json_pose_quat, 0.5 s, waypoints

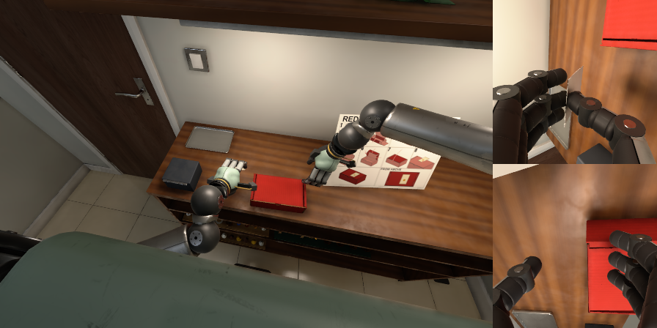R 548 -156 107, 8 23 -97, -99 -4 -9, 69, tips 0 -44 145, 23 43 147, 0 43 147, -23 42 147. L 469 111 153, 79 -12 -60, -60 -2 -80, 0, tips 0 1 141, 23 -17 147, 0 -11 144, -23 -17 147. Base. Head 11 55. Camera 126 13 706, 56 11 -82, 19 -98 0
{"right": {"position": [0.548, -0.156, 0.107], "rotation": [0.113, -0.718, 0.685, 0.050], "gripper": 0.069, "thumb": [0.000, -0.044, 0.145], "index": [0.023, 0.043, 0.147], "middle": [0.000, 0.043, 0.147], "ring": [-0.023, 0.042, 0.147]}, "left": {"position": [0.469, 0.111, 0.153], "rotation": [0.272, -0.619, 0.645, -0.356], "gripper": 0.000, "thumb": [0.000, 0.001, 0.141], "index": [0.023, -0.017, 0.147], "middle": [0.000, -0.011, 0.144], "ring": [-0.023, -0.017, 0.147]}, "base": [0.000, 0.000, 0.000], "head": [0.191, 0.959]}

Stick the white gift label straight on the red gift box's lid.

{"right": {"position": [0.548, -0.157, 0.107], "gripper": 0.070, "middle": [0.000, 0.042, 0.147]}, "left": {"position": [0.457, -0.014, 0.139], "rotation": [0.273, -0.619, 0.647, -0.350], "thumb": [0.000, -0.015, 0.131], "middle": [0.000, 0.007, 0.135]}, "head": [0.189, 0.957]}
